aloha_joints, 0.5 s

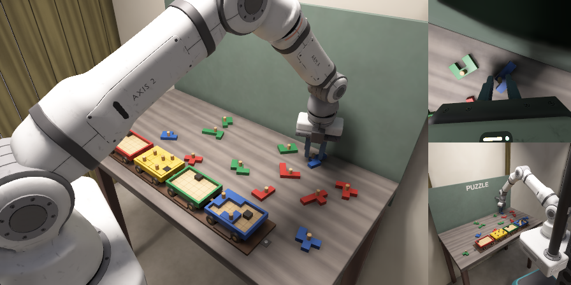R joints -4 57 78 7 40 -39, 724 59 27, 9 8 -99, 61 -79 -1, 25. Torso joints 434. Base. Camera 115 -399 589, 43 69 -58, 84 -55 -3
[-0.064, 1.002, 1.356, 0.114, 0.693, -0.677, 0.23, 0.434, 0.000, 0.000, 0.000]

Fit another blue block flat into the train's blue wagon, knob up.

[-0.064, 1.005, 1.355, 0.114, 0.689, -0.678, 0.00, 0.434, 0.000, 0.000, 0.000]
